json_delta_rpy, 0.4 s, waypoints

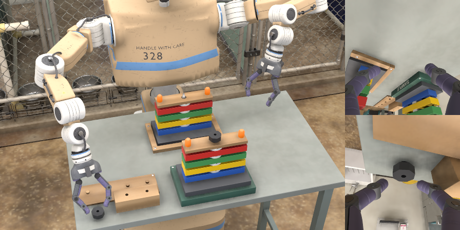R 638 -355 906, 54 12 -83, -23 97 0, 45, tips 0 -31 146, 0 30 146. L 346 274 995, 24 -33 -91, 82 58 0, 70, tips 0 44 146, 0 -43 147. Base. Camera 1748 -357 2168, -75 17 -64, 22 97 -1

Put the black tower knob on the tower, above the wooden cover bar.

{"right": {"position": {"x": 1.1, "y": 2.4, "z": -23.0}, "rotation": {"roll": -0.1, "pitch": -0.3, "yaw": -0.2}, "thumb": {"thumb_x": 0.0, "thumb_y": -0.7, "thumb_z": -0.5}, "index": {"index_x": 0.0, "index_y": 0.2, "index_z": 0.5}}, "left": {"position": {"x": -0.5, "y": 0.1, "z": 0.2}, "rotation": {"roll": -0.1, "pitch": 0.0, "yaw": 0.0}, "thumb": {"thumb_x": 0.0, "thumb_y": -0.5, "thumb_z": 0.6}, "index": {"index_x": 0.0, "index_y": 0.2, "index_z": 0.5}}, "base": {"forward": 0.3, "left": 0.2, "turn_left": 0.0}}
